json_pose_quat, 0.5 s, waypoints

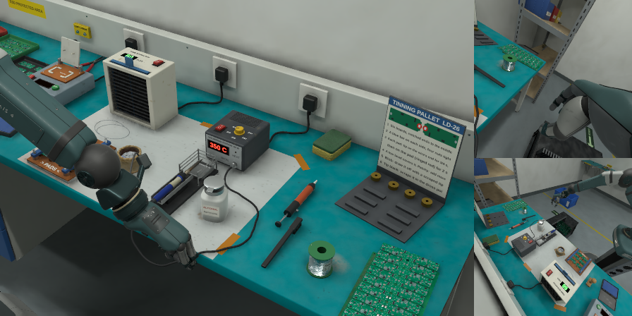R 762 -108 123, 10 20 -97, 89 -46 0, 19, tips 15 23 125, 15 71 125, 6 43 74. Base. Camera 999 -837 917, -14 79 -60, 98 18 0
{"arm": {"position": [0.762, -0.108, 0.123], "rotation": [0.059, -0.849, -0.517, -0.095], "gripper": 0.019, "thumb": [0.015, 0.023, 0.125], "index": [0.015, 0.071, 0.125], "middle": [0.006, 0.043, 0.074]}, "base": [0.000, 0.000, 0.000]}

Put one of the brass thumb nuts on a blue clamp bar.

{"arm": {"rotation": [0.059, -0.848, -0.518, -0.096], "index": [0.015, 0.071, 0.126], "middle": [0.006, 0.044, 0.074]}, "base": [0.147, 0.014, 0.195]}
